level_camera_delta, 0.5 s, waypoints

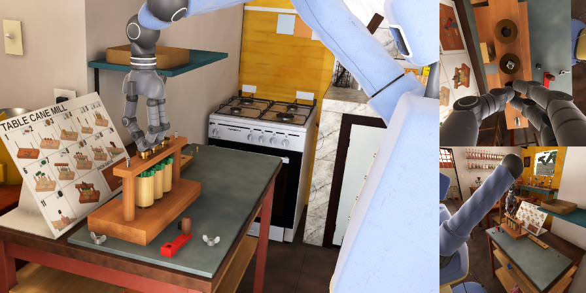R -162 349 1044, 2 100 -1, 86 -3 -52, 0, tips 0 -8 177, 15 9 177, -15 5 178. Base. Camera 573, 2 32 95, 100 -6 0

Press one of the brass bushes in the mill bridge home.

R499525500500500500500t500507497i500497499m500496498 B500500500
